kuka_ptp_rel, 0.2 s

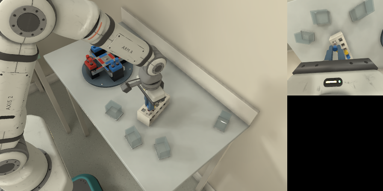R joints 2 23 116 1 41 -1, 523 -11 113, 0 1 -100, 2 100 1, 14. Torso joints 515. Base. Camera 230 -432 818, 33 52 -79, 85 -53 1

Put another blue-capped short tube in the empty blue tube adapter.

PTP_REL {A1 -0.30, A2 -3.39, A3 -1.67, A4 -0.05, A5 5.06, A6 0.36}
GRIP(8.3)
